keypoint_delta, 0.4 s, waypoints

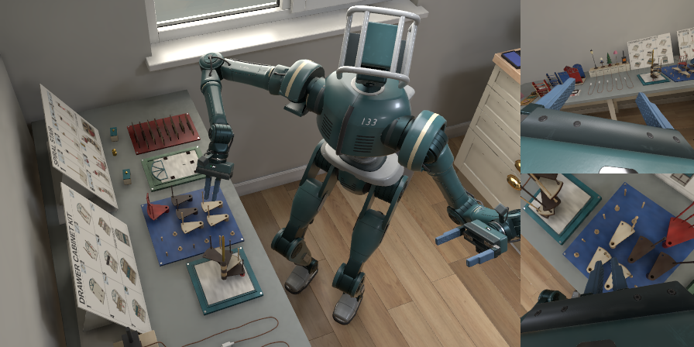R -114 1308 1133, -14 85 -51, -96 0 27, 15. L 547 1124 807, -91 7 -40, -34 41 84, 110. Base. Camera 1411, 3 73 69, 100 -4 0

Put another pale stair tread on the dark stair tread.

R495535478500501502500501502 L500500500 B500500500
